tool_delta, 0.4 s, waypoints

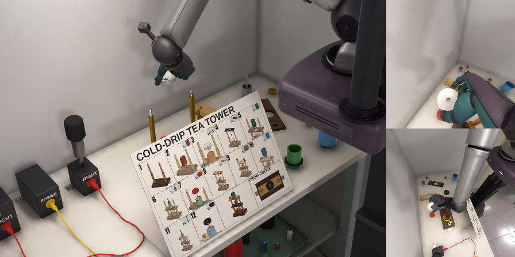R -116 907 1496, -40 86 31, 65 3 76, 35, tips 15 11 125, 15 77 125, 6 45 63, -10 43 56, -22 41 51. Base. Camera 1170, -3 59 81, 100 5 0

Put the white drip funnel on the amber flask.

R458434452475501544484t501513499i501488498m500500500r500500500l501499501
